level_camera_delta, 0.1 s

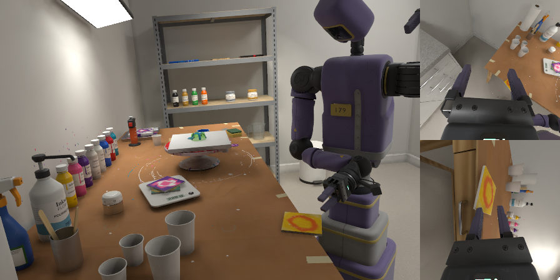R 286 407 776, -78 35 -51, -29 -94 -19, 26. L 410 -32 591, -73 48 -48, -54 2 84, 68. Camera 448, -2 25 97, 100 8 0

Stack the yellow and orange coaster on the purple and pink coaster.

R499501500500500500500 L500500500500500500500
